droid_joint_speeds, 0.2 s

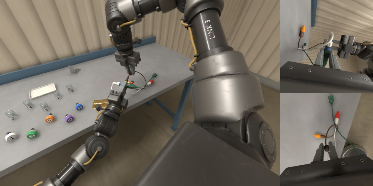R joints -44 143 35 101 -70 19 34, 530 -443 127, 7 -24 -97, -96 -27 0, 17. L joints 47 -17 -82 75 21 -10 -51, 487 -358 107, 44 -87 22, -10 20 97, 18. Torso joints 634. Camera 108 -61 487, 51 -54 -67, -73 -69 0

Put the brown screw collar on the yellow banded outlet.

[0.04, -0.02, 0.00, 0.08, 0.03, -0.03, -0.11, 1.00, 0.00, 0.00, 0.00, 0.00, 0.00, 0.00, 0.00, 1.00, 0.000]
